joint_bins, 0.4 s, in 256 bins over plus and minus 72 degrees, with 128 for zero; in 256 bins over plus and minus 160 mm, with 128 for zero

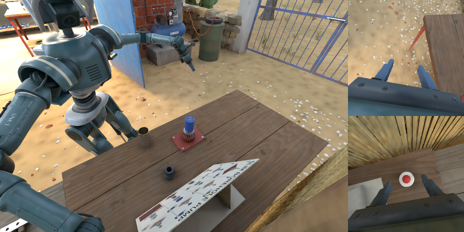R joints 51 79 -71 70 -112 49 49, 450 -673 82, 31 -35 -89, -75 -67 0, 79. L joints 57 70 -57 100 -124 74 53, 533 441 196, 47 20 -86, 40 -91 1, 64. Torso joints 440. Base. Camera 603 -638 725, -14 71 -69, 98 18 -1

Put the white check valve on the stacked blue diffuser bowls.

125 120 127 116 129 122 125 165 128 128 128 128 128 128 128 148 128 128 128 128
